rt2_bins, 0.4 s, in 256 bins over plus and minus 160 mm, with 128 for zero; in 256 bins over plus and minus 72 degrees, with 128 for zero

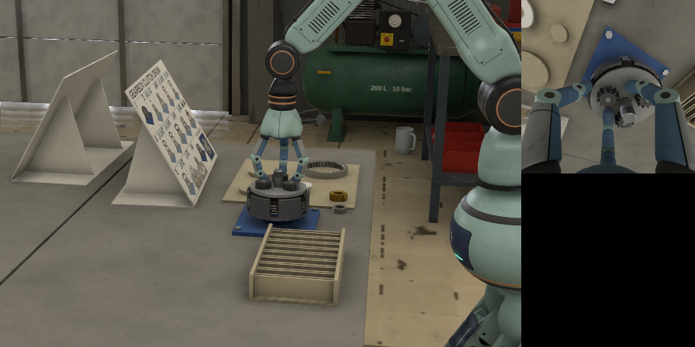R 442 -47 95, 0 0 -100, 18 98 0, 54, tips 0 -35 147, 31 18 146, -30 17 146. Base. Camera 548 1740 644, -3 -96 -29, -100 3 1

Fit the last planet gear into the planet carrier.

0 126 126 146 128 128 128 157 128 128 128 127 127 128 128 128 128 128 128 128
